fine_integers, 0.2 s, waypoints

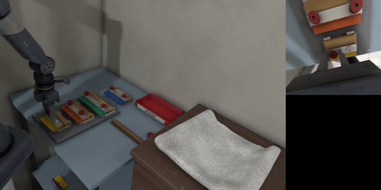R 295 -89 56, 0 0 -100, -51 -86 0, 33. Camera -380 -543 652, 84 9 -53, 17 -98 10
29493,-8946,5619,-30263,8363,19,3337

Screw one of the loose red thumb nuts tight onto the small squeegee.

29517,-8929,5597,-31081,4478,26,37
